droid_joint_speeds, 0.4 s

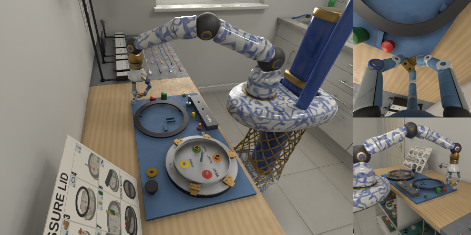R joints 2 60 -32 63 31 64 -30, 635 -182 64, 1 1 -100, 100 -7 1, 31, tips 0 -26 146, 16 10 144, -22 14 146. Torso joints 526. Base. Camera 675 701 639, -20 -74 -64, -97 25 3

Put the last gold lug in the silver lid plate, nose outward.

[-0.36, -0.24, -0.07, 0.37, 0.00, -0.10, 0.47, 0.89, 0.000, 0.000, 0.000, 0.000, 0.000, 0.000, 0.000, 0.000, 0.000, 0.000, 0.000, 0.000, 0.000]
